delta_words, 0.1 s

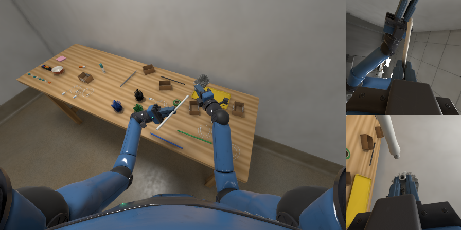R 134 526 542, -31 13 94, -16 -98 8, 15. L 0 538 405, 89 -45 -8, -42 -86 28, 9. Base. Head 0 55. Camera 1716, 0 82 57, 100 0 0

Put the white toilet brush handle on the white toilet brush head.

R away 1 close 15 L away 1 close 9 B528517510 E499500
